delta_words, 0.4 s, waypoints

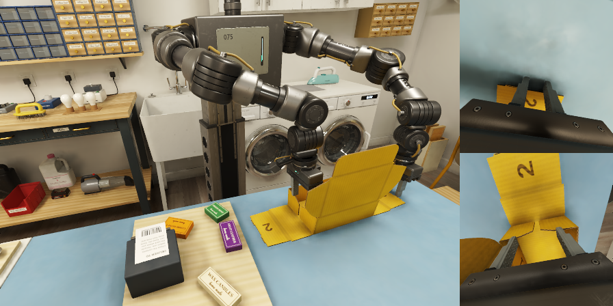R 202 465 581, 7 100 1, -33 1 94, 76. L 560 532 696, 0 100 0, 30 0 -95, 29. Base. Camera 1304, -2 45 89, 100 5 0

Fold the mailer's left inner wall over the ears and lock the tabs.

R left 2 down 11 near 2 tipaway 1 open 1 L left 7 up 2 near 6 tipnear 1 tipleft 3 close 14 B500500500
